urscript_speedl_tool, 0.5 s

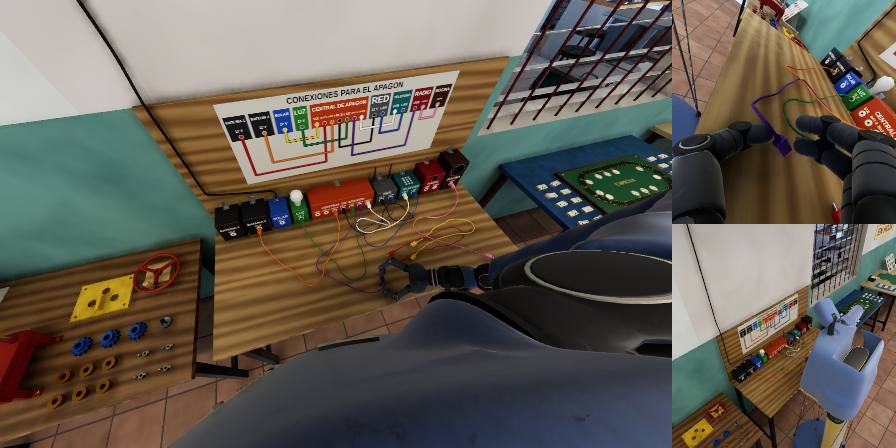R 168 834 335, -90 42 14, -10 -50 86, 24, tips 0 -24 159, 15 23 160, -15 23 160. Base. Head -20 54. Camera 878, 0 81 58, 100 1 0

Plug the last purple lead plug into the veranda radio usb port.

speedl(in_tool([0.012, 0.006, -0.008, 0.56, -0.41, -0.37]), a=5)
rq_move(214)
set_thumb([0.000, 0.000, 0.000])
set_index([0.000, 0.000, 0.000])
set_middle([0.000, 0.000, 0.000])
set_base([0.000, 0.000, 0.000])
set_head([0.00, 0.00])
